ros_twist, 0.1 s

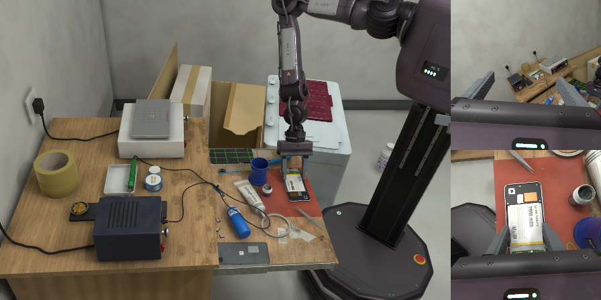R 308 -281 706, 36 37 -86, 72 -70 0, 57. L 470 73 1195, 35 -93 -7, -86 -29 -42, 110. Camera 1239 115 1624, -61 -46 -64, -64 77 6

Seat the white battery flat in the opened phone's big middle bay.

right_twist: {linear: {x: 0.000, y: 0.000, z: 0.000}, angular: {x: 0.00, y: 0.00, z: 0.00}}
right_gripper: {position: 0.072}
left_twist: {linear: {x: 0.000, y: 0.000, z: 0.000}, angular: {x: 0.00, y: 0.00, z: 0.00}}
left_gripper: {position: 0.110}
